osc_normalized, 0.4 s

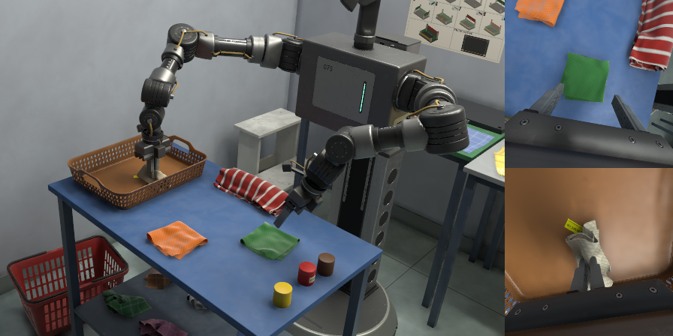R 565 -403 35, 0 0 -100, -100 -3 0, 6. L 514 130 107, 8 -44 -90, -100 -9 -4, 89. Base. Camera 1591 918 947, -67 -58 -47, -68 73 7

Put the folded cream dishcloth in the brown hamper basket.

[-0.021, 0.001, -0.049, 0.000, 0.000, 0.000, 0.91, 0.000, 0.000, 0.000, 0.000, 0.000, 0.000, -0.63, 0.000, 0.000, 0.000]
